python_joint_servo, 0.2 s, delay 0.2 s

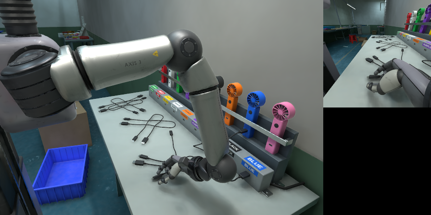R joints 105 7 -23 95 -122 80 59, 312 -174 821, -68 29 -67, 38 92 0, 15, tips 13 20 105, 13 59 106, 5 37 62, -8 34 55. Torso joints 777. Base. Camera 90 -568 1269, 45 78 -43, 87 -49 1
arm.servo_j([1.831, 0.116, -0.399, 1.663, -2.121, 1.401, 1.026])
arm.gripper.move(0.015)
arm.move_thumb(0.013, 0.020, 0.105)
arm.move_index(0.013, 0.059, 0.106)
arm.move_middle(0.005, 0.037, 0.062)
arm.move_ring(-0.008, 0.034, 0.055)
torso.move(0.777)
base.move(0.000, 0.000, 0.000)

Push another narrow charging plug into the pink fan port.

arm.servo_j([1.830, 0.101, -0.397, 1.571, -2.120, 1.451, 1.111])
